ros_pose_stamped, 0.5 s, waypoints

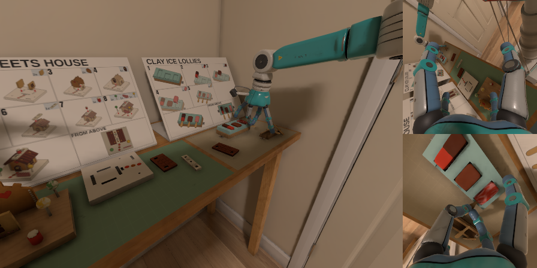R 542 -515 42, 12 2 -99, 15 -99 0, 0, tips 0 -6 122, 76 0 122, 0 7 123, -85 0 118. L 376 117 265, -20 -82 -54, -97 25 -4, 126, tips 0 73 123, 73 0 123, 0 -73 123, -73 0 123. Base. Camera 155 -49 265, 77 -48 -43, -53 -85 0
right_pose: {position: {x: 0.5420, y: -0.5151, z: 0.0416}, orientation: {x: -0.995, y: -0.077, z: -0.061, w: 0.004}}
right_gripper: {position: 0.0000}
right_thumb: {thumb_x: 0.0000, thumb_y: -0.0055, thumb_z: 0.1224}
right_index: {index_x: 0.0757, index_y: 0.0000, index_z: 0.1215}
right_middle: {middle_x: 0.0000, middle_y: 0.0070, middle_z: 0.1227}
right_ring: {ring_x: -0.0849, ring_y: 0.0000, ring_z: 0.1176}
left_pose: {position: {x: 0.3762, y: 0.1171, z: 0.2648}, orientation: {x: 0.529, y: -0.700, z: 0.305, w: 0.369}}
left_gripper: {position: 0.1261}
left_thumb: {thumb_x: 0.0000, thumb_y: 0.0727, thumb_z: 0.1231}
left_index: {index_x: 0.0728, index_y: 0.0000, index_z: 0.1231}
left_middle: {middle_x: 0.0000, middle_y: -0.0728, middle_z: 0.1231}
left_ring: {ring_x: -0.0728, ring_y: 0.0000, ring_z: 0.1231}
base: {forward: 0.0000, left: 0.0000, turn_left: 0.000}

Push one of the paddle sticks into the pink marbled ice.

right_pose: {position: {x: 0.5400, y: -0.5151, z: 0.0422}, orientation: {x: -0.995, y: -0.078, z: -0.061, w: 0.004}}
right_thumb: {thumb_x: 0.0000, thumb_y: 0.0095, thumb_z: 0.1114}
right_index: {index_x: 0.0807, index_y: 0.0000, index_z: 0.1195}
right_middle: {middle_x: 0.0000, middle_y: -0.0170, middle_z: 0.1047}
right_ring: {ring_x: -0.0879, ring_y: 0.0000, ring_z: 0.1156}
left_pose: {position: {x: 0.3760, y: 0.1174, z: 0.2649}, orientation: {x: 0.529, y: -0.701, z: 0.305, w: 0.369}}
